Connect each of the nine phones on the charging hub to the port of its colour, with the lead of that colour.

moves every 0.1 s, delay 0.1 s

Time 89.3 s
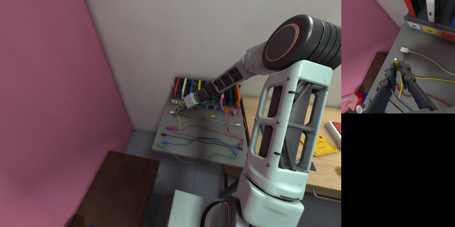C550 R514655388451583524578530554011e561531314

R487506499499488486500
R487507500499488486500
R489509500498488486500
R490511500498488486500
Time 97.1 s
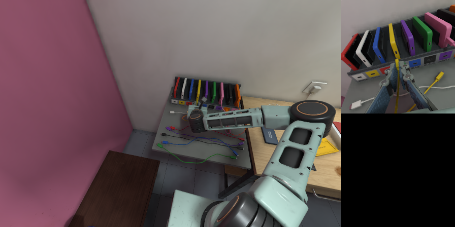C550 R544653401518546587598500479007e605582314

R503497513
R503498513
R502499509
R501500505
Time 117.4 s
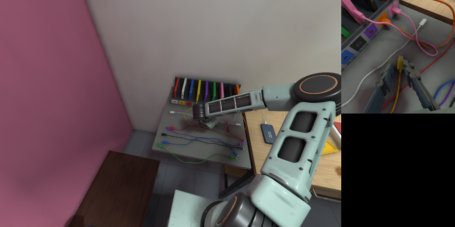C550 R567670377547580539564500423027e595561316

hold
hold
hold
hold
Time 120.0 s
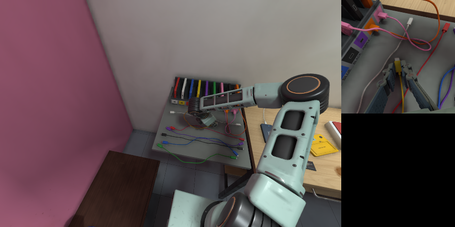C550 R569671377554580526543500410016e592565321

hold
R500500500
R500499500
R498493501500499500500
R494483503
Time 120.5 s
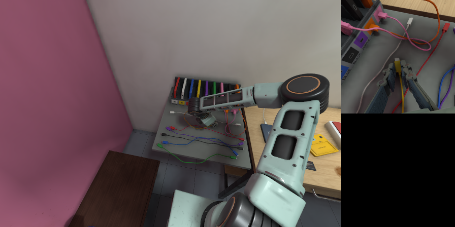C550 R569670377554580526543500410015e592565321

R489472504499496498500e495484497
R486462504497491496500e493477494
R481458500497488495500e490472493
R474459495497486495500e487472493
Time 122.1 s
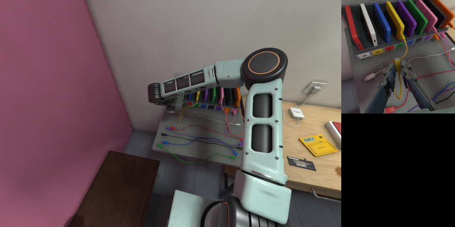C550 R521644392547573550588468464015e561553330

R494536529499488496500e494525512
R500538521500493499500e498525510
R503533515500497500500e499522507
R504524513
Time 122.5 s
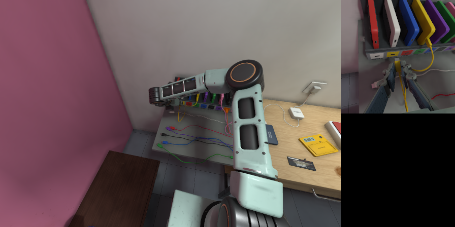C550 R517660406542572555590462480015e556566336

R503514510
R502506504
hold
hold
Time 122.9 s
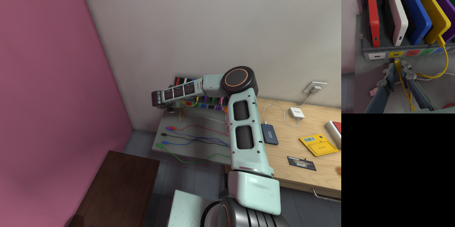C550 R518665409542572555591462481015e556569337

hold
hold
hold
hold
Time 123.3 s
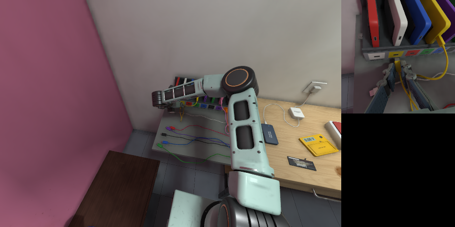C550 R518665409542572555591462481015e556569337

R501500504501499501500
R503500507501498502500
R503500507501499502500
R501500504
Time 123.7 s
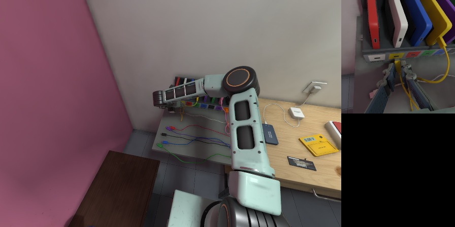C550 R519665410540572556591464481015e557569337

R501500504
R501500505
R502500507501500500500
R503499509502499500500
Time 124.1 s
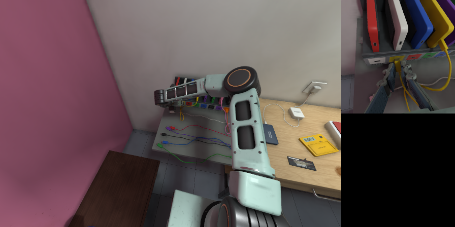C550 R519665412540573556592465481015e557569337

R505499513
R506498516503499499500
R506497516
R506496518504499499500
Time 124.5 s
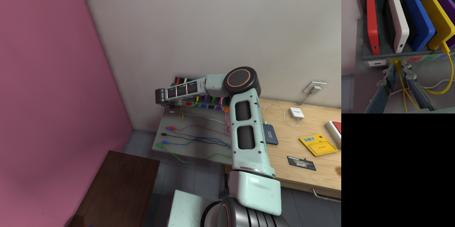C550 R520665414539573556592465482016e557569337

R505497514
R504498510503499499500e503502500
R503498506502499499500e504502500
R501499502501500500500
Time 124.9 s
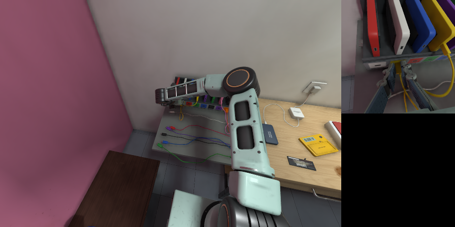C550 R520665415539573557592465482015e557570337

R501500500500500500500
R500500498
hold
R500500498
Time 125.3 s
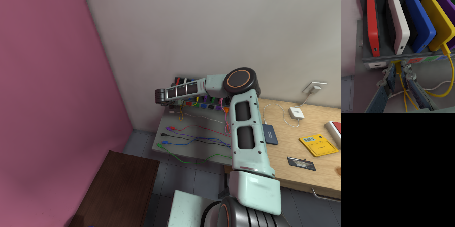C550 R520665414539572557592465482015e557570337

hold
hold
Re494493499
Re484481497
Re477475496
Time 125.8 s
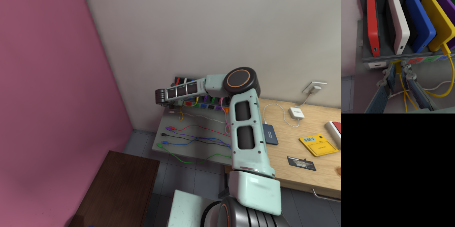C550 R520665414539572557592465482015e554566336

Re473474494
Re471476493
Re471479493
Re470481492
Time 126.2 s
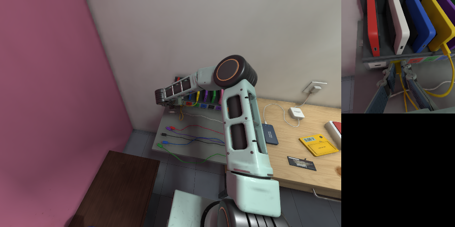C550 R520665414539572557592465482015e546558334

R499500497499501500500e470483491
Re470485491
Re469487490
R499500498500500500510e472490491
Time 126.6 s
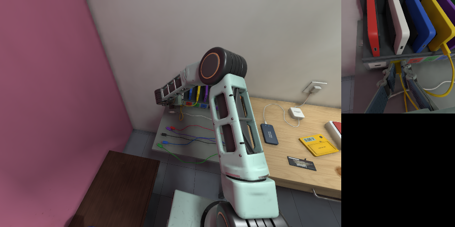C550 R520665414539572557592465482015e533551331

R499499500500500500507e482494494
R499497499500500500500e491495495
R498492493
R497488484500499500500
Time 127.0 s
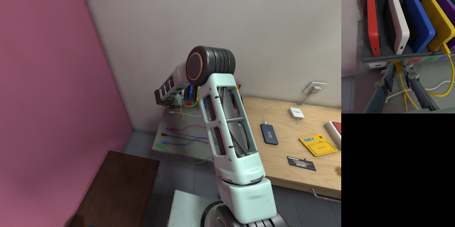C550 R520664414539572557592465482023e525546327

R496485477499496501500
R495486476498492501500
R497488480497487501500
R498491483497484502500
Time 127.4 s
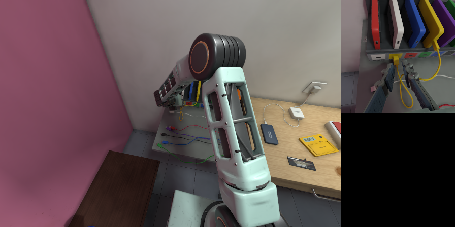C550 R517658405533574559594466491023e528535320

R499492484497483503500
R498491484496482503500
R498490485496482503500
R499490485496483503500
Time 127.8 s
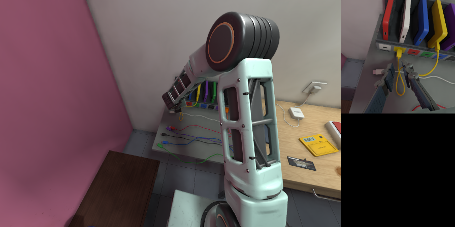C550 R517655398516577562594469514023e534528314

R499489486496483503500
R498487488496482503500
R498486489496482503500
R497487493497482503500
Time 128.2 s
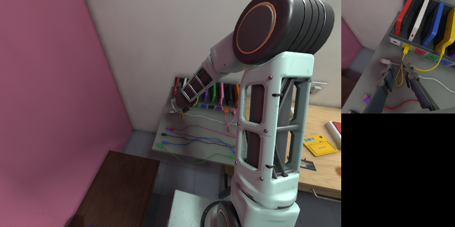C550 R516649392494581558587476544023e544519305

R494490501497482503500
R492493509497482502500
R491498514497483502500
R491502516496483503500
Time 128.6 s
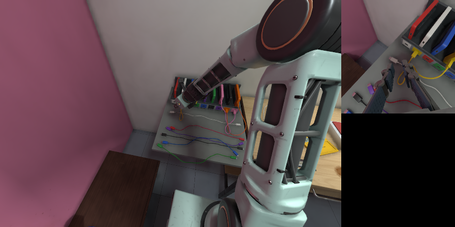C550 R513645393476583550572481567023e549520305

R493506516496482503500
R494508514497482503500
R495511512497483503500e511522522
R496513511497483503500e509524523
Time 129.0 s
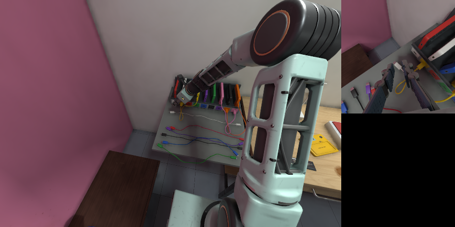C550 R510647399462584538555487583023e552526312

R496515508497482503500e509527523
R498517506497482503500e510529522
R499517505497483503500e509530521
R500516503498484503500e507530519
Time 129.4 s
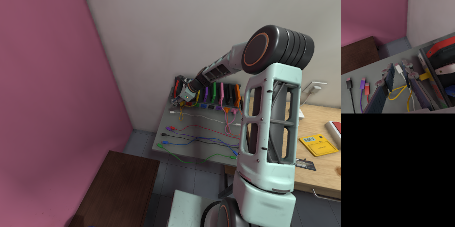C550 R509654402450584521530494595023e555538322

R500516502498485503500e504529517
R500514501498488503500
R500513501498491502500
R501511500499494501500
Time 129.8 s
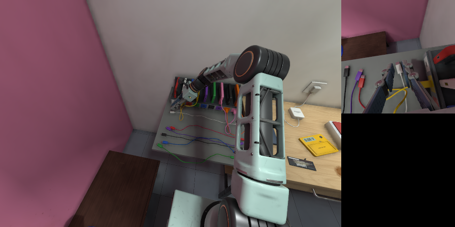C550 R509661403444582506508499600023e557550329

R500506500500497500500
hold
hold
hold
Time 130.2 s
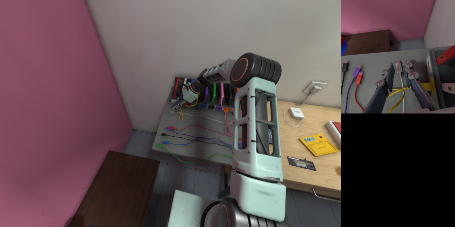C550 R509664403443582502503500600023e557555332

R496504499
R492509499
R492512499
R494511499500501500500
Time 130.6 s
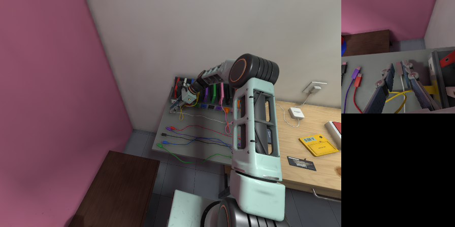C550 R507666403443582502503500600023e557556332

R500510499
R505509499
R509507500
R509504500
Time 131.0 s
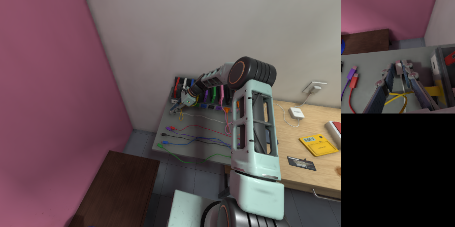C550 R508671403443582502503500600023e558559333

R506502500
hold
hold
R501501500500500500490
R501501500500500500490
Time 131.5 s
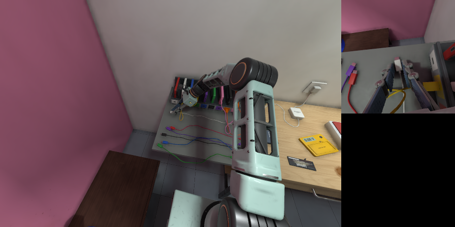C550 R510671403442582502503500600023e559559333

R501501500500500499490
R500501500500500499492
R500501500500500500492
R500501500500500500492
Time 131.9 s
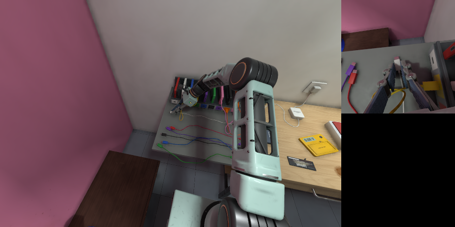C550 R510671403443582502503500600015e558559333

hold
R500500500
R499498500
R493490496500502500500
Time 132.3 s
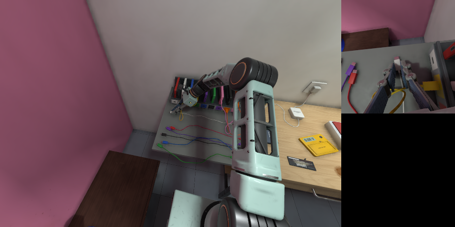C550 R510671403443582502503500600015e558559333

R486481492500505500500
R482473488500510500500
R481471486500514500500
R481470485499516500500
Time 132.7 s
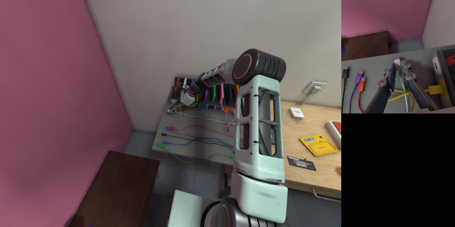C550 R505664399443582507512500599015e557549329

R479469484499517501500
R478469484499518500500
R479470485500518500500
R478470485500518500500
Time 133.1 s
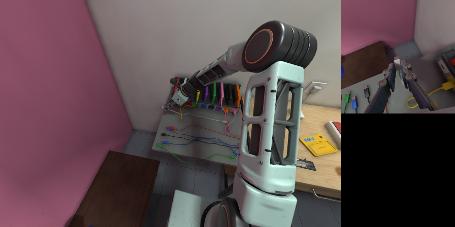C550 R496650393447582522538500593015e553532318

R479470485499518500500
R477469485499518500500
R478470486500518500500
R481470488500518500500
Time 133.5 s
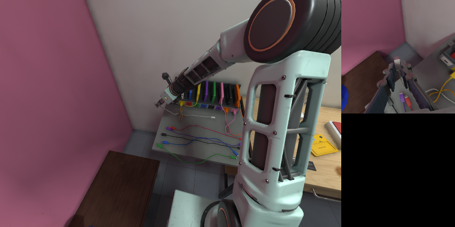C550 R485635386456582537565500576015e539516299

R486471492500518500500
R502485503500518500500
R518503514500518500500
R524514518499518500500
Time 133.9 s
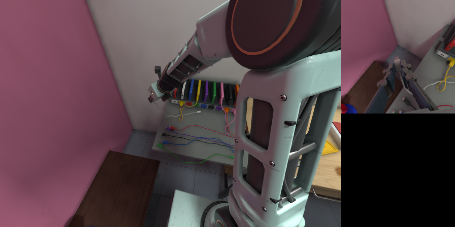C550 R482626384467582547581499558015e529511289

R525517518500519500500
R524517517501519500500
R524517517500519500500
R524518518500518499500
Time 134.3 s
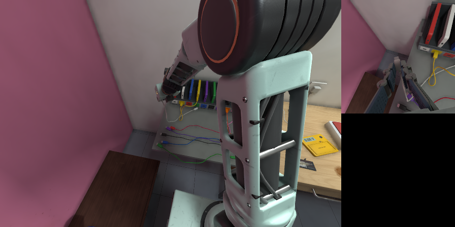C550 R492632392480582554594500533015e522514292

R523519518500518499500
R521522518500519500500
R518524518501519500500
R512529516501518499500
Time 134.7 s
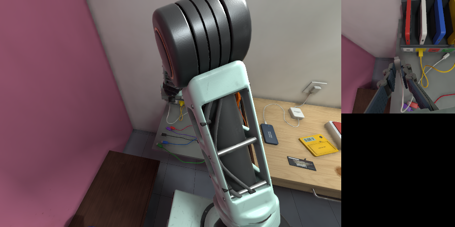C550 R503641399496582557600500505015e508522297

R508533515500517499500
R504536515501512499500
R503536514501506500500
R503530512
